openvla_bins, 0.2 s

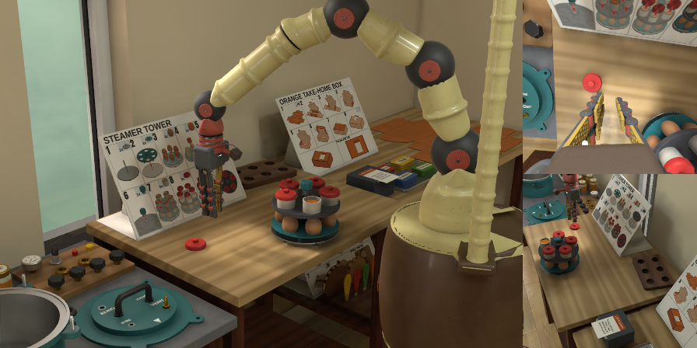R -126 88 2063, 2 93 36, 56 -31 77, 25. Base. Camera 928, 0 -93 -36

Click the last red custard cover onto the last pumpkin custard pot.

104 149 122 128 128 128 47 128 128 128
